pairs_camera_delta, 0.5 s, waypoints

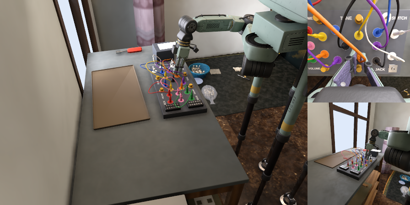R 121 -168 1257, -15 79 59, -16 -61 78, 10. Base. Camera 728, -5 -78 -63

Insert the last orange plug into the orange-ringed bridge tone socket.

position x=+1 y=+10 z=+8 rotation rx=+0.0 ry=+0.1 rz=-0.1 grip=-10
